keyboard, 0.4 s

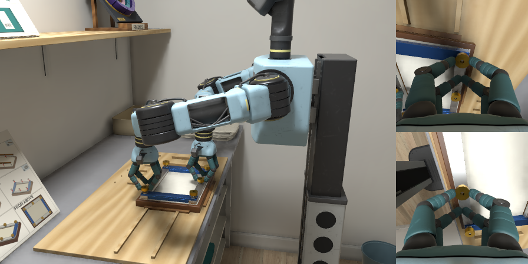R 19 514 1189, 0 100 0, -93 0 37, 20, tips 18 -17 130, 19 19 131, -19 7 127, -19 -6 127. L -168 510 1113, 0 100 0, -100 0 7, 20, tips 19 19 130, 19 -18 131, -19 -7 127, -19 5 126. Base. Camera 1403, 0 29 96, 100 0 0

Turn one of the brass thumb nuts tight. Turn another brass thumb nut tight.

R> d8 f1 s14 e51 x14 thumb 0 -5 2 index 0 8 2 middle 0 8 3 ring 0 -8 3 L> d11 s10 e51 x15 thumb 0 3 2 index 0 -5 3 middle 0 -4 2 ring 0 4 2
